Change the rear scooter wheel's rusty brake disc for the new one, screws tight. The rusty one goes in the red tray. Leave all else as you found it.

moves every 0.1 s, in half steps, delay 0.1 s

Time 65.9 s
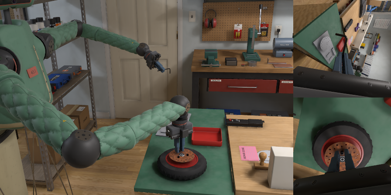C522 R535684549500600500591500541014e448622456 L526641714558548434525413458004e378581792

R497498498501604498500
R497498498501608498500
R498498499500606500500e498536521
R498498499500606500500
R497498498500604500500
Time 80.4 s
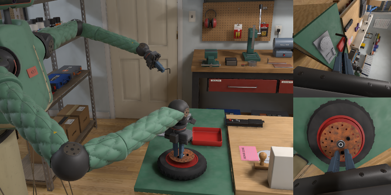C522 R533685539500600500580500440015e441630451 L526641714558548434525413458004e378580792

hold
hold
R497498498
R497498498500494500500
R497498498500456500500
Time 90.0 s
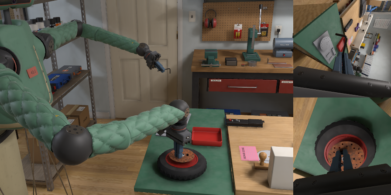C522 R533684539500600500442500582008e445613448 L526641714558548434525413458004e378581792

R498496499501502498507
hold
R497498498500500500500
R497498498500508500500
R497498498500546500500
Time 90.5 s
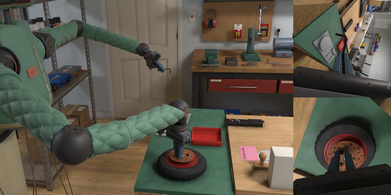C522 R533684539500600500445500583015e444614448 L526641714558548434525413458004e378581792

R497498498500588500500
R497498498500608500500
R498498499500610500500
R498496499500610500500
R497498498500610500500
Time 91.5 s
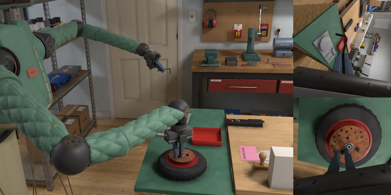C522 R533684539500600500596500527015e442623450 L526641714558548434525413458004e378581792

R497498498500612500500
R497496498501612498500
R498498499501610498500
R498498499500608500500
R497498498500610500500
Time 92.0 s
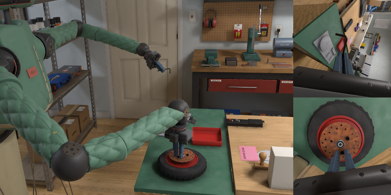C522 R533684539500600500572500430015e441630451 L526641714558548434525413458004e378581792

R498496499500612500500
R497498498500608500500
R498498499500610500500
R498498499500610500500
R498498499500612500500
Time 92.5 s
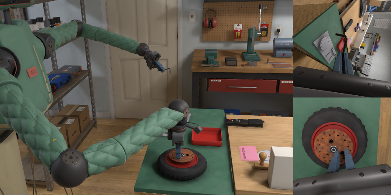C522 R533684539500600500475500403015e439637454 L526641714558548434525413458004e378581792

R497498498500610500500
R497498498500610500500e497542529
R498498499500610500500
R498498499500610500500
R497498498500612500500
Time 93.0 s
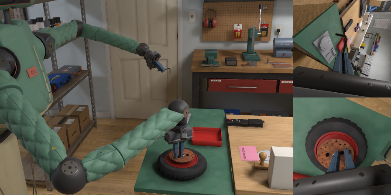C522 R533684539500600501404500472015e436647458 L526641714558548434525413458004e378581792

R497498498500612500500
R498496499500600500500
R498498499500562500500
hold
R498496499498504499500
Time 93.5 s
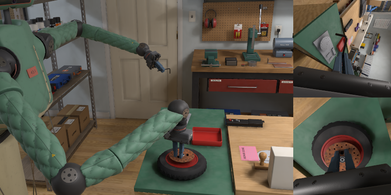C522 R533685539500600501414500550015e434656464 L526641714558548434525413458004e378581792

R497496498498500499485
hold
hold
R498498499
R498498499502492501500
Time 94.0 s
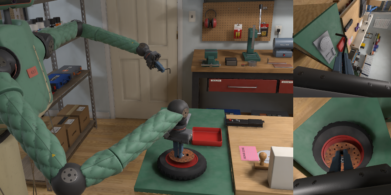C522 R533684539501600500414501551009e434656464 L526641714558548434525413458004e378581792

R498498499502454501500
R498498499500412500500
R498498499498392499500
R498498499500390500500
R498498499500390500500
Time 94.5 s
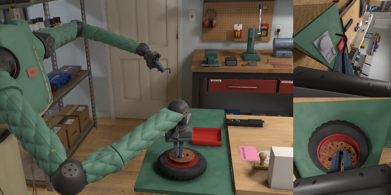C522 R533684539500600500401500488008e435650460 L526640714558548434525413458004e378582792

R498498499500388500500
R498498499500388500500
R498498499500388500500
R498498499500390500500
R497498498500390500500
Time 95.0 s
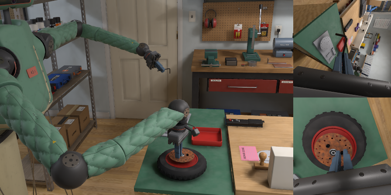C522 R533684539500600500471500404008e439638454 L526641714558548434525413458004e378582792

R497498498501390498500
R497498498500392500500
R497498498500392500500
R498498499500392500500
R497498498500390500500
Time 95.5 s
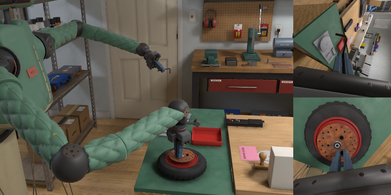C522 R533684539500600500560500420008e440631452 L526641714558548434525413458004e378582792

R497498498500388500500
R497498498500388500500
R497498498500390500500
R497498498500390500500
R497498498498390499500
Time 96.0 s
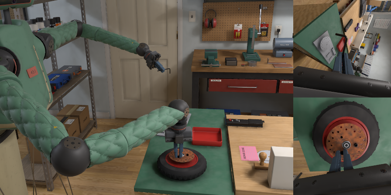C522 R533684539500600500599500512008e442624450 L526641714558548434525413458004e378582792

R498498499498390499500
R498498499500388500500
R498498499500390500500
R499498497500388500500
R499498497500392500500
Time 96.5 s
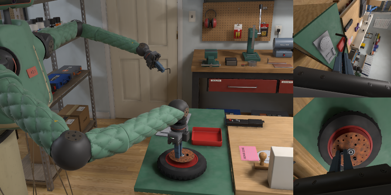C522 R533684539501600500540500592008e443618449 L526641714558548434525413458004e378582792

R498498499500388500500
R498498499500388500500
R498498499500396500500
R498498499501436498500
hold
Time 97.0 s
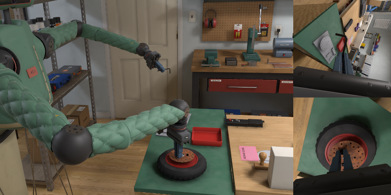C522 R533684539500600500444500583008e445613448 L526641714558548434525413458004e378582792

R498498499500498500500
hold
R498498499500500500510
R498498499501502498506
R498498499501502498500
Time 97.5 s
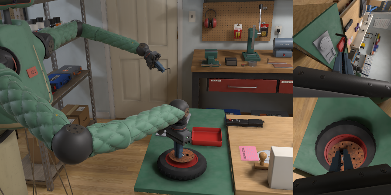C522 R533684539500600500442500581018e445613448 L526641714558548434525413458004e378582792

hold
R498496499500508500500
R497496498500546500500
R497496498500588500500
R497498498500608500500
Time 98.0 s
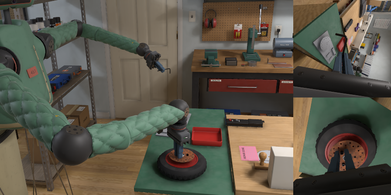C522 R533684539500600500474500597014e444615448 L526641714558548434525413458004e378581792

R498498499500608500500
R499496497501610498500
R498498499501612498500
R497500498500610500500
R497498498500612500500
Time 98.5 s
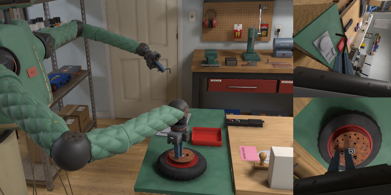C522 R533684539500600500570500571014e443620449 L526641714558548434525413458004e378581792

R498496499500610500500
R497498501500608500500
R498496499501612498500
R497498498501610498500
R497498498500608500500
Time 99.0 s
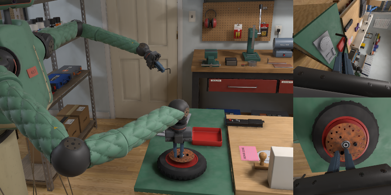C522 R533684539500600500599500486014e442625450 L526641714558548434525413458004e378581792

R498498499500612500500
R498498499500612500500
R497498498500612500500
R497498498501610498500
R498498499500608500500
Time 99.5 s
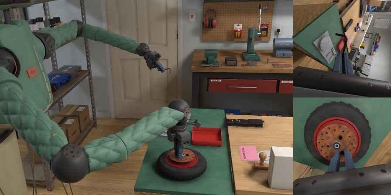C522 R533684539500600500527500404014e439633452 L526641714558548434525413458004e378581792

R498498499500610500500
R498496499500610500500
R497498498500610500500
R498498499500610500500
R497498498500612500500e497542529
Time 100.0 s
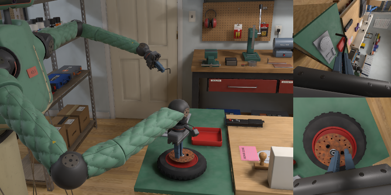C522 R533684539500600500438500421014e438640455 L526641714558548434525413458004e378581792

R497498498498610499500
R498498499500610500500
R498498499500610500500
R497498498500612500500
R498498499500602500500
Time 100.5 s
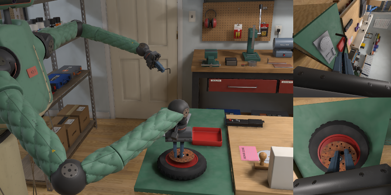C522 R533684539500600500401500514014e435650460 L526641714558548434525413458004e378582792

R498498499500564500500
R497496498500522500500
R497498498
R498498499500500500485
hold
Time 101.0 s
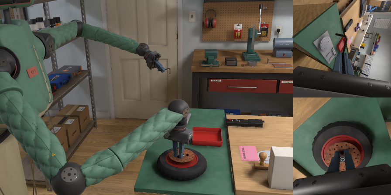C522 R533684539500600500414500551014e434655463 L526641714558548434525413458004e378582792

hold
hold
hold
hold
R497498498501492498500
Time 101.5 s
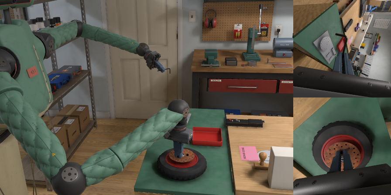C522 R533684539500600500414500551008e434655464 L526641714558548434525413458004e378582792

R497496498500452500500
R497496498500412500500
R497496498500394500500
R497496498498390499500
R498496496498388499500
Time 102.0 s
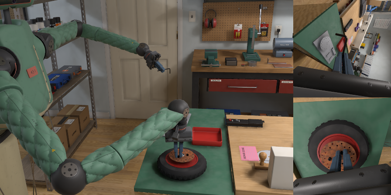C522 R533684539500600500403500477008e436647458 L526641714558548434525413458004e378582792

R498496496500390500500
R499496497500390500500
R499496497498390499500
R499496497500392500500
R499496497500390500500
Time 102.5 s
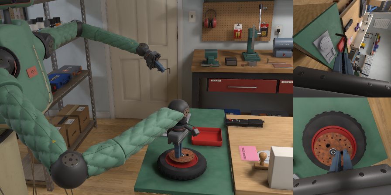C522 R532684539500600500461500408008e438639455 L526640714558548434525413458004e378582792

R499496497501390498500
R498496499501390498500
R498496499499388497500
R498496499498390499500
R498496499500390500500
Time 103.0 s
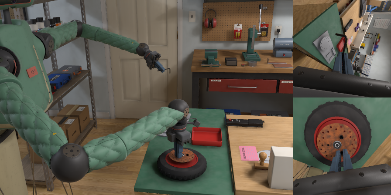C522 R533684539500600499568499426008e441629451 L526641714558548434525413458004e378582792

R498496499500388500500
R498496499500390500500
R498496499500390500500
R498496499500388500500
R498496499500390500500
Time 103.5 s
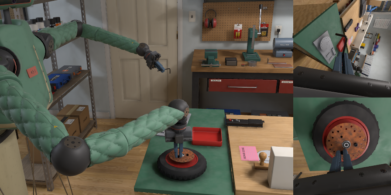C522 R533684539500600499597500523008e442622450 L526641714558548434525413458004e378582792

R498496499500392500500
R498496499500388500500
R498496499500388500500
R498496499500388500500
R497496498500390500500
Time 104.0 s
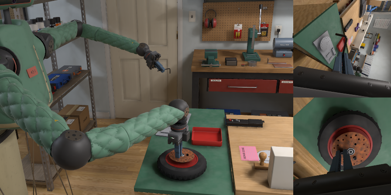C522 R533684539501600500540500592008e443618449 L526641714558548434525413458004e378582792

R497496498500390500500
R497496498500392500500
R497496498500398500500
R497496498500434500500
hold
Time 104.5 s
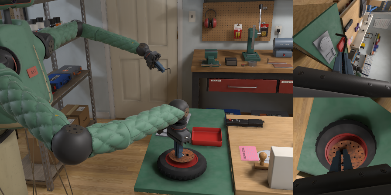C522 R533684539501600501446500584008e444613448 L527641714558548434525413458004e378582792

hold
R497496498500500500500
hold
R497496498500500500510
R497496498500500500507
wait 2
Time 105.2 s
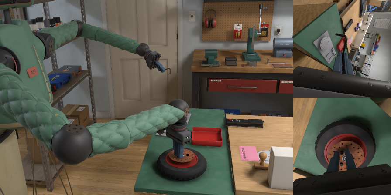C522 R533684539501600501442500582018e444613448 L527641714558548434525413458004e378581792

R498498499500508500500
R498498499500546500500
R498498499500588500500
R498498499500606500500
R497500498500610500500
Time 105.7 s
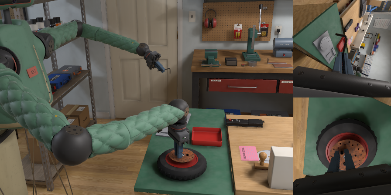C522 R533684539501600500473500596015e444614448 L526641714558548434525413458004e378582792

R497498498500608500500
R497496498500612500500
R497498498500612500500
R498498499501610498500
R498498499501608498500
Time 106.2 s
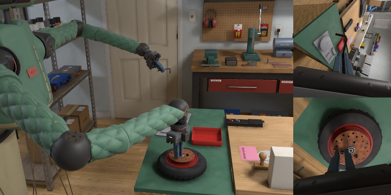C522 R533684539500600500577500564015e443621449 L526641714558548434525413458004e378582792

R497498498500610500500
R498496499500610500500
R498498499500612500500
R498498499501610498500
R498498499501610498500
